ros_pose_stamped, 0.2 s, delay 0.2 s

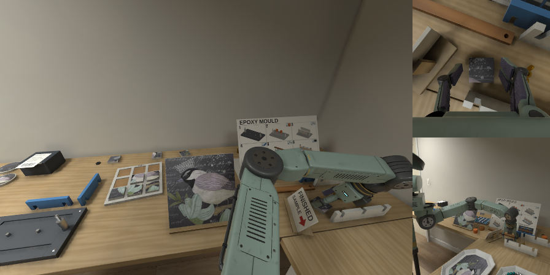R 800 -178 37, 25 35 -90, 81 -58 0, 76. Base. Camera 237 42 527, 78 41 -47, 46 -89 0
pose: {position: {x: 0.8001, y: -0.1782, z: 0.0365}, orientation: {x: -0.868, y: -0.445, z: -0.195, w: 0.100}}
gripper: {position: 0.0763}
base: {forward: 0.0000, left: 0.0000, turn_left: 0.000}

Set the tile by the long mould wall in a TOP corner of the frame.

pose: {position: {x: 0.7999, y: -0.1783, z: 0.0286}, orientation: {x: -0.868, y: -0.445, z: -0.195, w: 0.099}}
gripper: {position: 0.0463}
base: {forward: -0.0001, left: 0.0001, turn_left: 0.000}
